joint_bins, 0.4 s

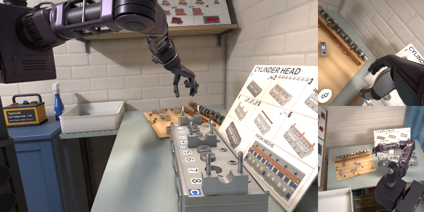R joints 111 83 -125 120 48 -66 79, 442 -380 173, -1 0 -100, 86 -51 0, 45, tips 13 11 105, 20 68 105, 5 68 105, -8 34 55, -18 32 50. Torso joints 719. Base. Camera -203 -811 294, 74 64 -21, 65 -76 -5

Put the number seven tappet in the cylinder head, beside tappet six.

108 63 140 92 141 138 146 141 128 128 128 128 128 128 128 128 128 128 128 128 128 128 128 128 128 128 128
